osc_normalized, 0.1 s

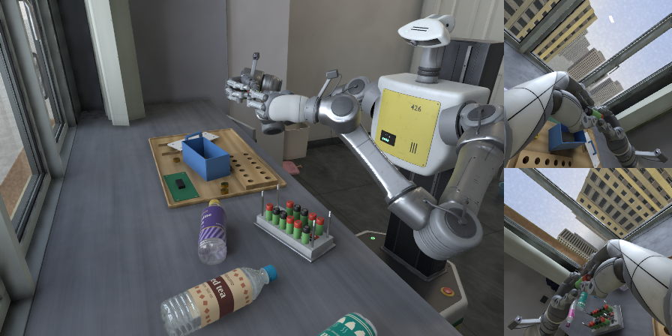R 625 -135 305, 1 100 0, 100 -1 0, 9, tips 16 37 134, 26 62 135, 6 63 135, -11 47 60. L 625 -81 305, 0 -100 -1, -100 0 1, 22, tips 15 -32 135, 26 -70 135, 7 -70 135, -11 -43 71. Base. Camera 1076 702 521, -43 -79 -43, -88 48 0

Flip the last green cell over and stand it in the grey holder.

[0.000, 0.000, 0.000, 0.000, 0.000, 0.000, 1.00, 0.000, 0.000, 0.000, 0.000, 0.000, 0.000, 0.000, 0.000, 0.000, 0.000, 0.000, 0.000, 0.000, 0.000, 0.000, 0.000, 0.000, 0.000, 0.77, 0.000, -0.012, 0.000, 0.000, 0.013, 0.000, 0.000, 0.006, 0.000, 0.000, 0.000, 0.000, 0.000, 0.000, 0.000]
